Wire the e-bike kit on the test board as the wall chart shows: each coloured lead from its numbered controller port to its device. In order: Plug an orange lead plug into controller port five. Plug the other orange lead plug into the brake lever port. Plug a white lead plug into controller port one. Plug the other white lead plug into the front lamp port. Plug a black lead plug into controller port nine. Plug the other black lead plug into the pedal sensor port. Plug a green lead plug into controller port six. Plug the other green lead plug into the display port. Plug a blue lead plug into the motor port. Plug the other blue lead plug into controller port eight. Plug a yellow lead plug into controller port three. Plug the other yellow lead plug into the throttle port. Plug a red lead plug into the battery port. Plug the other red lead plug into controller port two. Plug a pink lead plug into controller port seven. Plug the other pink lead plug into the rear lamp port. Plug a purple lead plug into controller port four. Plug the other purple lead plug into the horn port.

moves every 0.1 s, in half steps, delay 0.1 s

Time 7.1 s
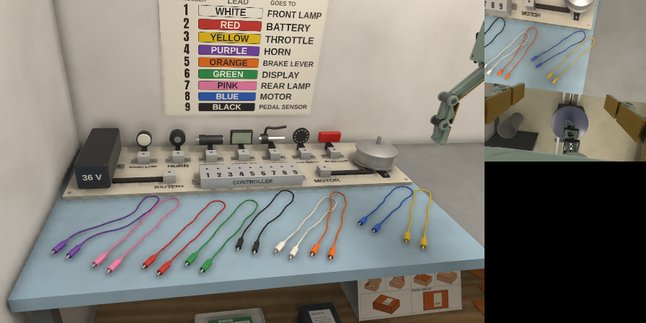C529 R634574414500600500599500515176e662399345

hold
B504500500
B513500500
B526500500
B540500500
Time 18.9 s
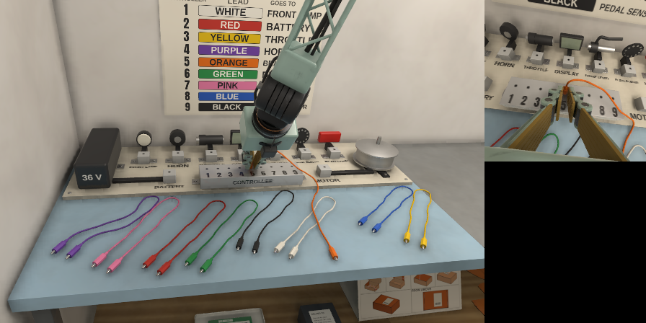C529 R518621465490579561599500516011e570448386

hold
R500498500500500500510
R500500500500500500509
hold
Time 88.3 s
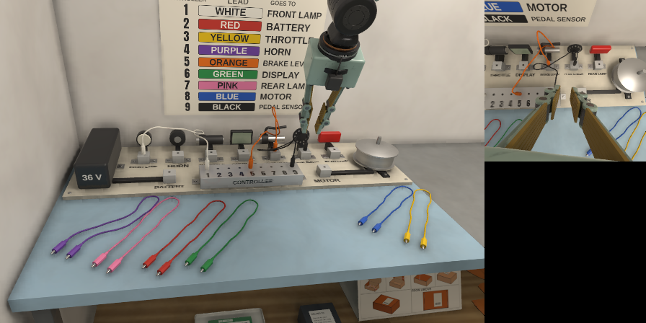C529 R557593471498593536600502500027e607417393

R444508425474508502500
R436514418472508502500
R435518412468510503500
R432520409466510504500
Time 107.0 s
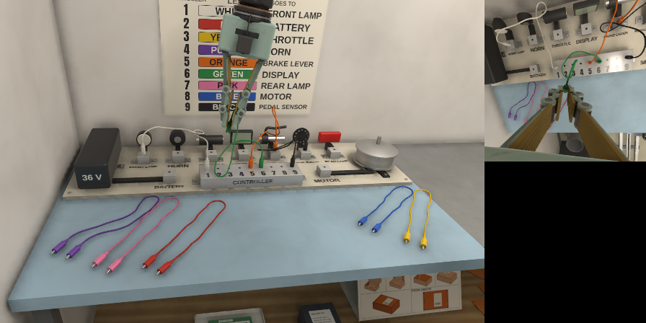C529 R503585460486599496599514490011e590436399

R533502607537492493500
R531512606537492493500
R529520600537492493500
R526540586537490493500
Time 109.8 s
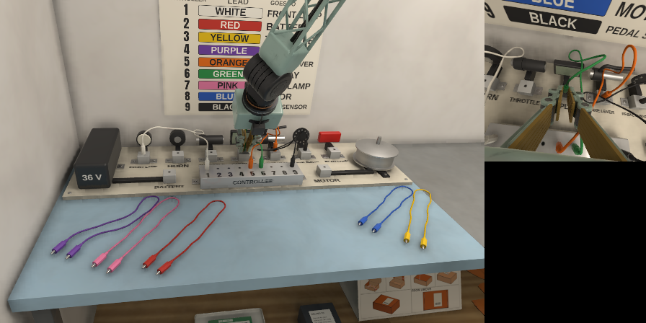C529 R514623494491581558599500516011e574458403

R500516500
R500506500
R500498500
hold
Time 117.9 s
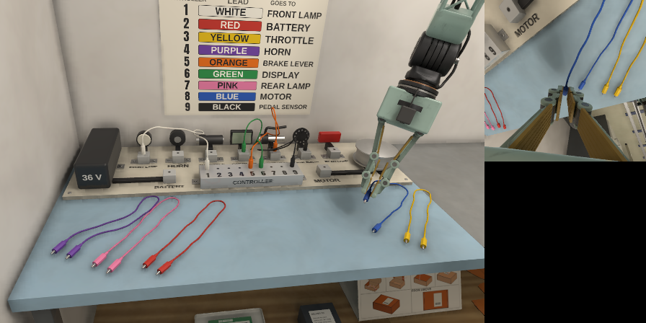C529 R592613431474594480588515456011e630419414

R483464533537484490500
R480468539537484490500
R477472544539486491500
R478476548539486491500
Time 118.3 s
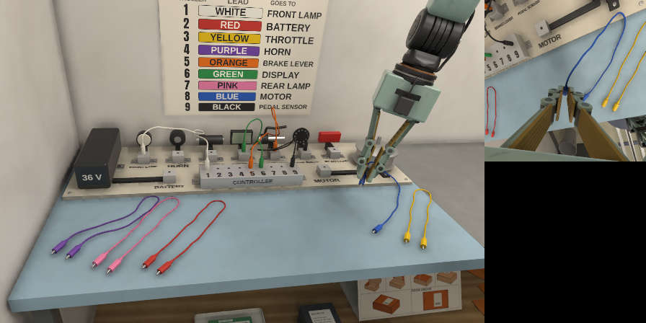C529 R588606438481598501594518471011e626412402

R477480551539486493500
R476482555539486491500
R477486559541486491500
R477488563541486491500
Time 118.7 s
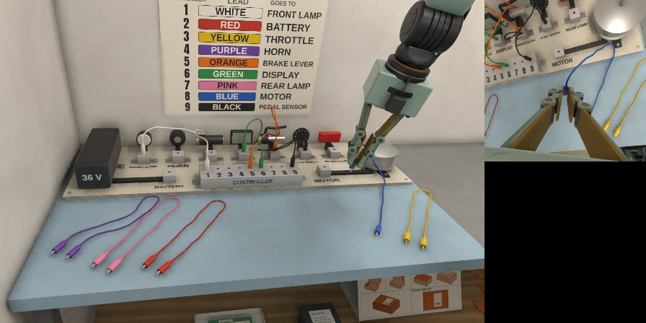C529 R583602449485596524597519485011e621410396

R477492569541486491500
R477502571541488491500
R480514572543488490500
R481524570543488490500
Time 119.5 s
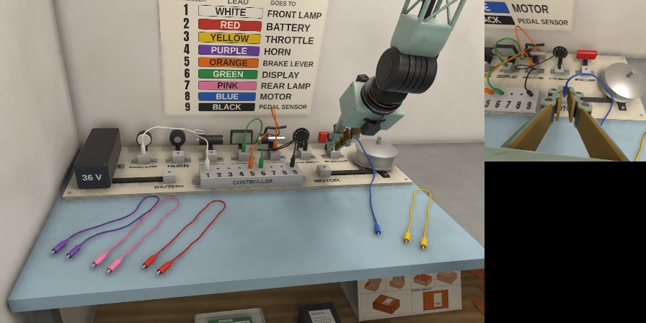C529 R577608473488576564599506511011e603428403

R500548502511496493500
R500534500
R500518500
hold
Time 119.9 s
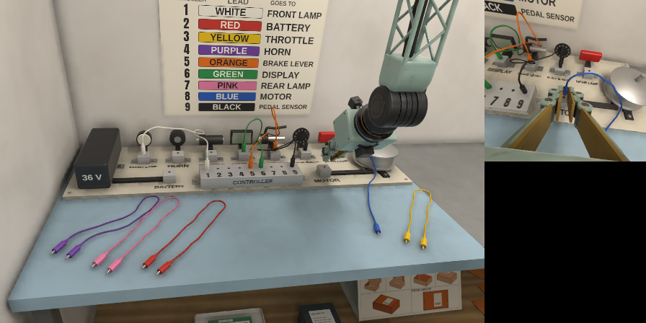C529 R576618475489570570599500516011e593440408

hold
hold
hold
hold
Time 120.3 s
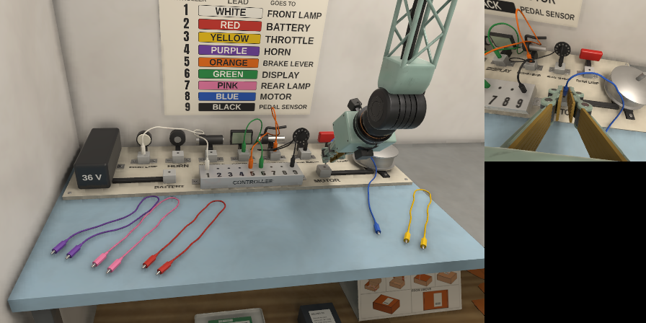C529 R577618475489571570599500516011e593441408

hold
hold
R500502500
R500506500
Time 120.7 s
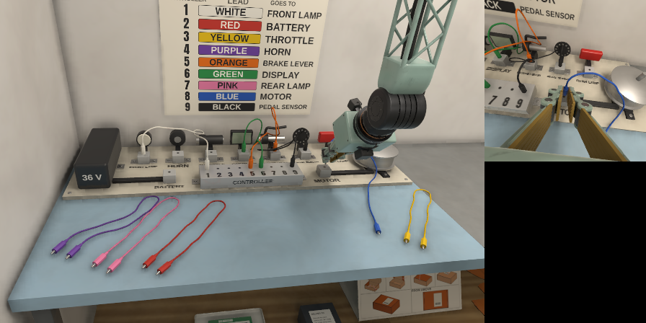C529 R577618475489571570599500516011e593441408

R498510500
R498514500502500501500
R498514500
R500516500
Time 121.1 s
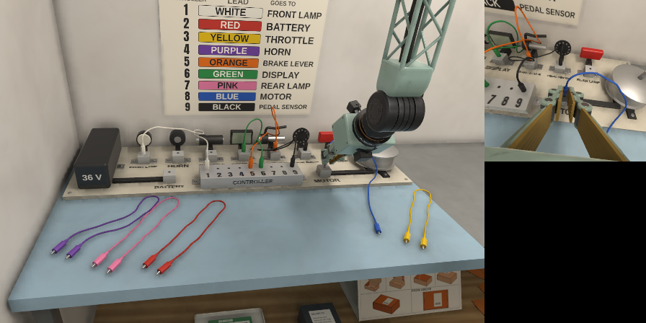C529 R576621475489570570599500515011e591444409

R500518500
R500522500
R500524500
hold
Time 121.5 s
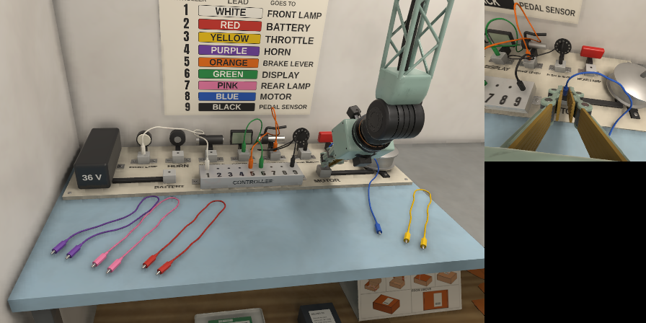C529 R576623475489569572599500515011e589447411

hold
R500504500
R500498500
hold
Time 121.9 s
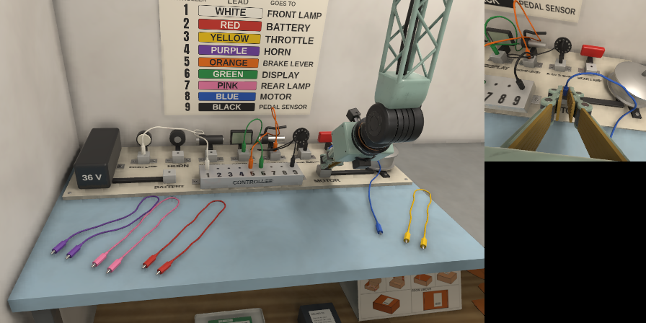C529 R576624475489569571599500515011e590447410

R500498500
hold
hold
R500498500500500498510
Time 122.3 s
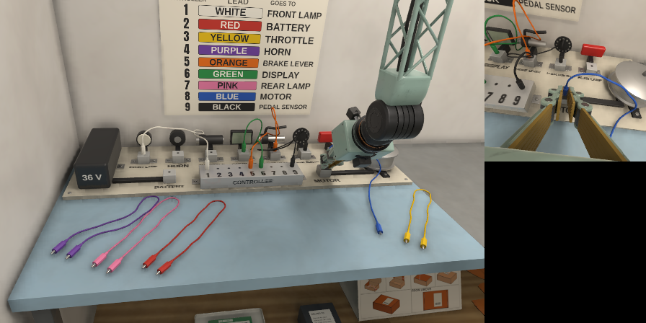C529 R576624475489570571599500516011e590447411

R500500500500498500509
hold
hold
hold
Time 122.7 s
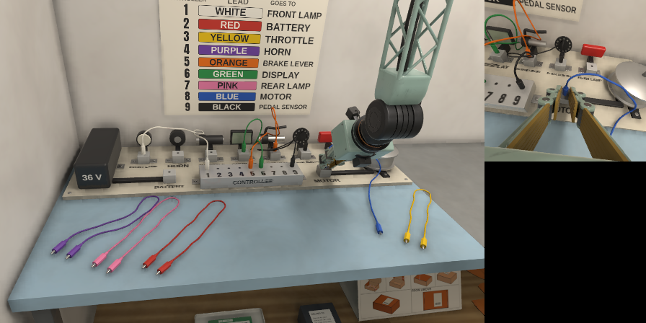C529 R576624475489570570599500516021e590446411

hold
hold
R500492492
R502484483
R506472472494500501500
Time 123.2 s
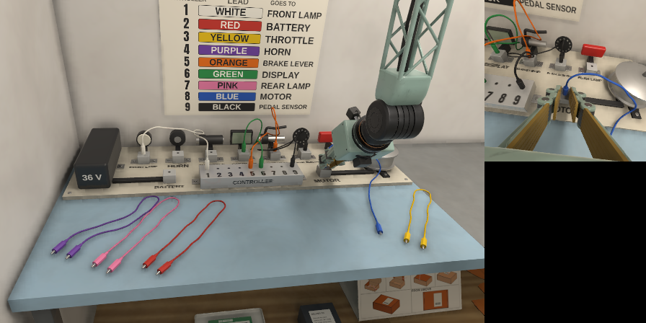C529 R576623474488570571599500516021e591445409

R508466465486500501506
R513464458476502503500
R516468455468504503500
R520476454462506505500
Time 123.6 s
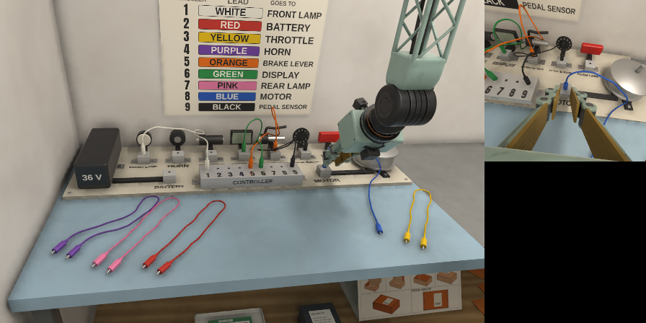C529 R578617467488575565599503516027e596436405

R521480450460506505500
R523484449460506503500
R523488449460504503500
R525492449460504503500
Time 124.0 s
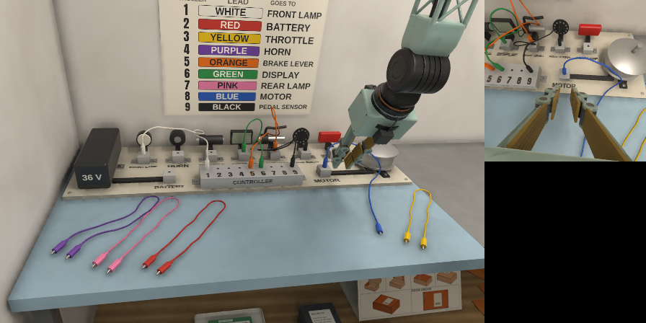C529 R582613458488588546599509510027e608422402

R527496449457506502500
R525496449457506502500
R525496449457504502500
R529498448457504500500
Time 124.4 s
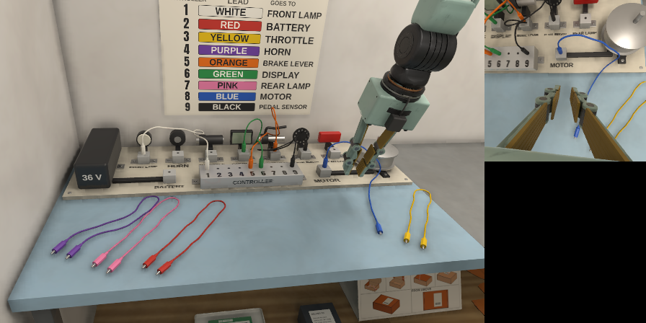C529 R587611447488597522599512503027e618416402

R527496449455504500500
R530500450454504498500
R526500453454504498500
R526504453454504498500
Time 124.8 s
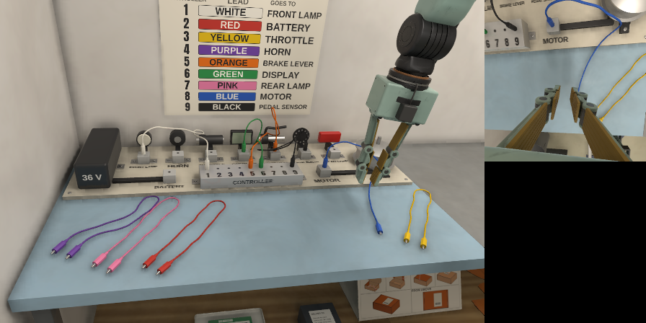C529 R593611435489599491599511495027e626417409

R525508455454504498500
R522514462454502498500
R519518467454502496500
R515526474454502496500
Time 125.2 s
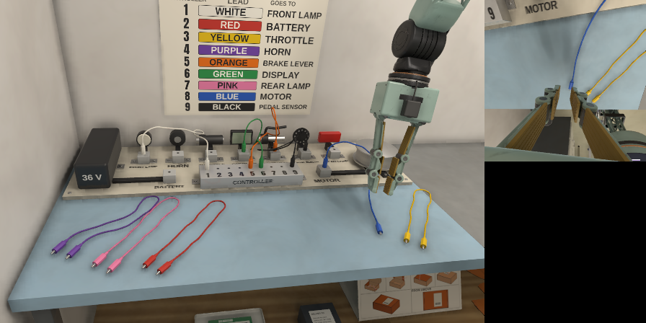C529 R598613427490592463599507490027e628427421

R512534481454500498500
R506540492456500498500
R504540499461500499500
R500534502471500498500
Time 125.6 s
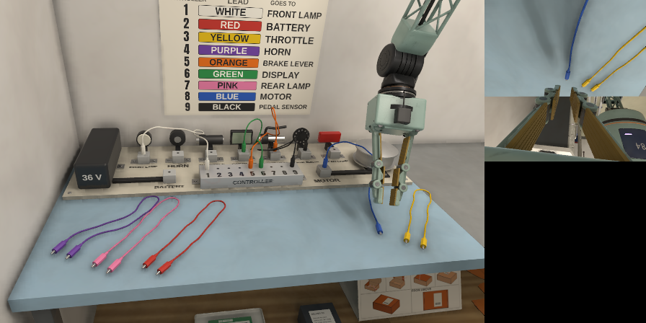C529 R600619424492578438599502489027e627447437

R500526500484500500500
R500514500492500500500
hold
hold
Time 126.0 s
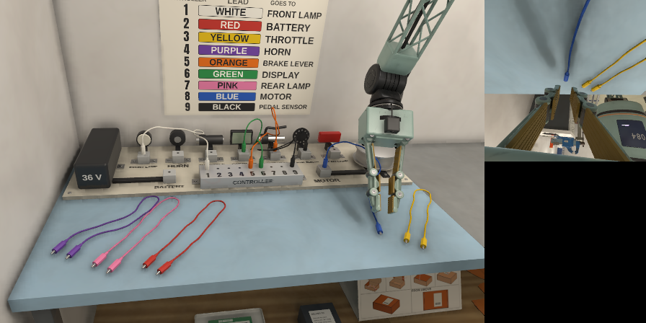C529 R600623424493571430599500489027e626455442

hold
R500518498502504500500
R500536498
R500548498500506500500
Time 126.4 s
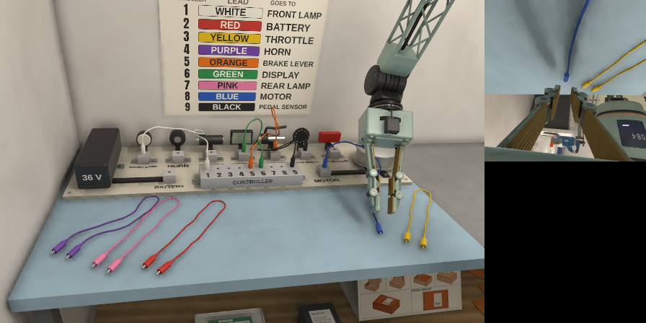C529 R600626423492571430599499488027e626457443

R500546500500506500500
R500536498
R498522500
hold
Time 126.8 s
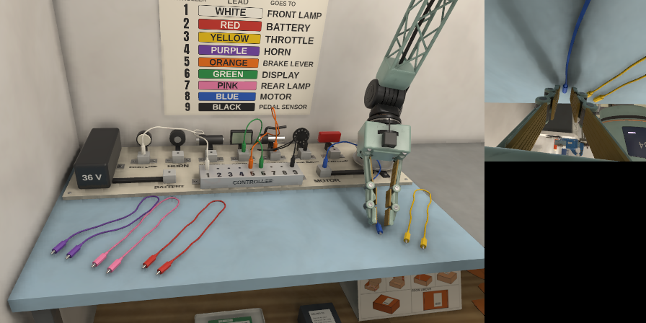C529 R600634423490570430599499485027e625464447

R502502500
hold
R500502500500500500473
R500502500500500500500
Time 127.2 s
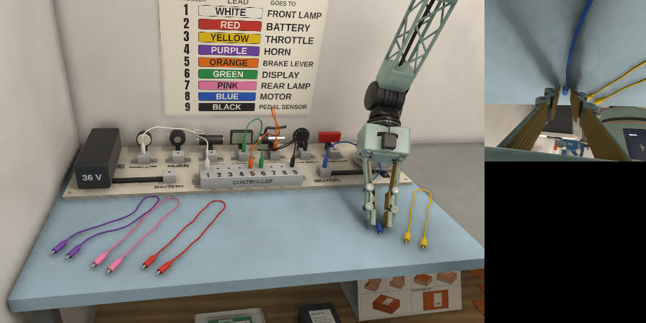C529 R600634423489571430599500485027e625464447

hold
hold
hold
hold
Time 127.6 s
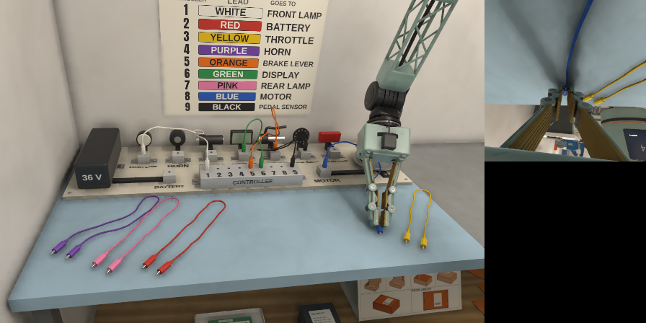C529 R600634423489571430599500485012e625464447

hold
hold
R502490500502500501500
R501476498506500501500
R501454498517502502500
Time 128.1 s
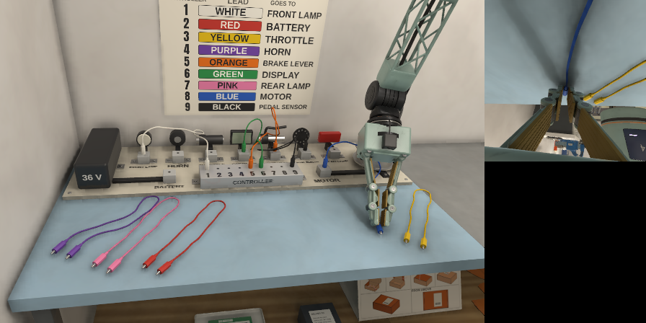C529 R600633423489571431599500485011e626463446

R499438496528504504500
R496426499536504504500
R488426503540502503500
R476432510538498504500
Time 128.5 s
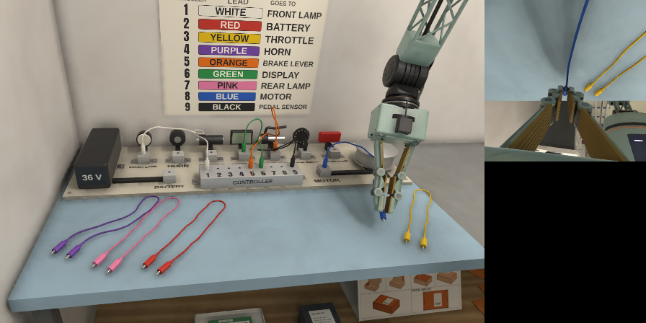C529 R599619423484585450598508482013e630436430

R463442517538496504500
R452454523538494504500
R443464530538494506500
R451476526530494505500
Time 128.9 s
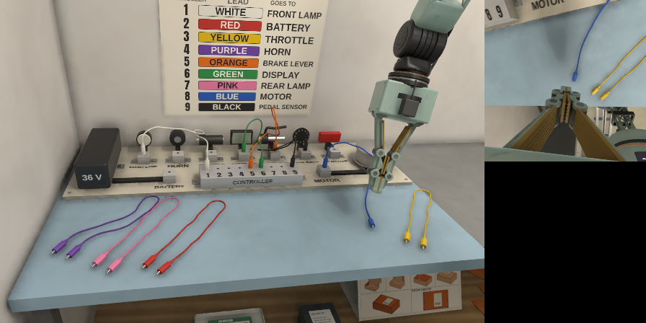C529 R591610427483594471598514488000e628422416

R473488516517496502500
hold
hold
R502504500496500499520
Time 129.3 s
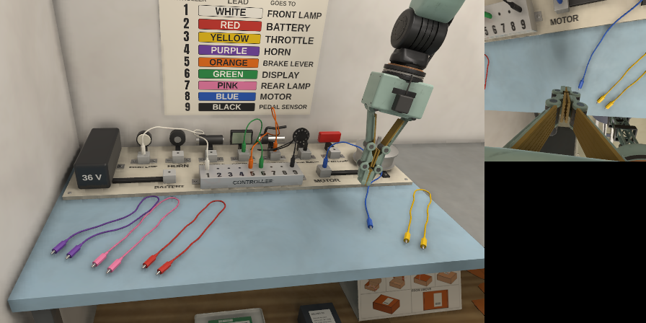C529 R586607430483597481598516492000e626417408

R506510499489502498500
R510520500481504496500
R516526498472506496500
R518532500466506495500
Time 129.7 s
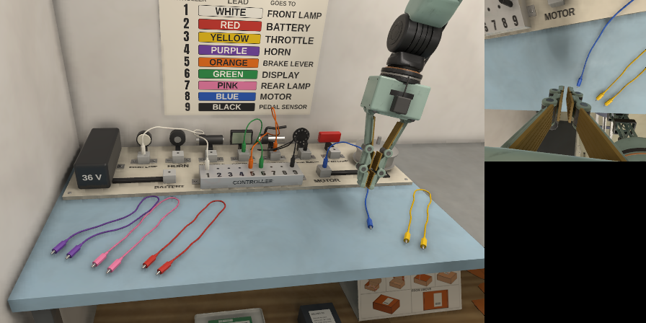C529 R588611429484594470598513488020e626422415

R520534497462506496506
R520536497462506496500
R520536497462508496500
R522536497464508496500
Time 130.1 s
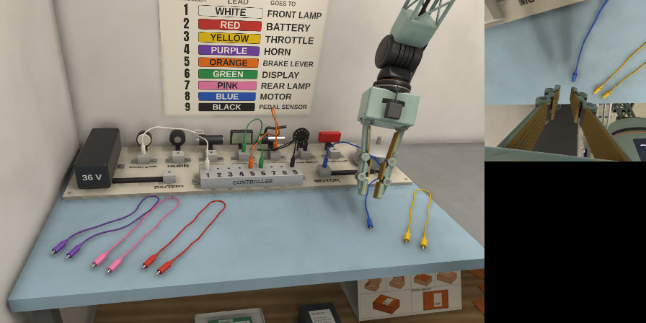C529 R592617429485584447598505481026e627439431

R520532497467506497500
R515526494477504499500
R511520495487502499500
hold
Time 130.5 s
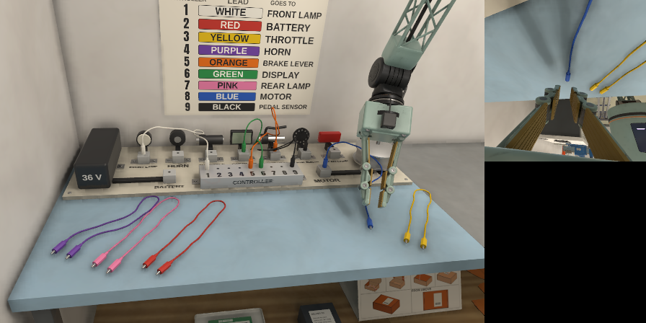C529 R596623428485574434597500478026e628452441

hold
R500500500
hold
R500502500
R500510500
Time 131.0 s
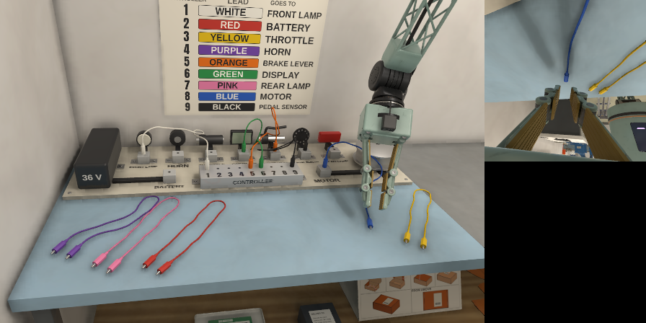C529 R596623428485574434597500477026e628453441

R500522500
R499536502
R499542502500498500500
R499540502
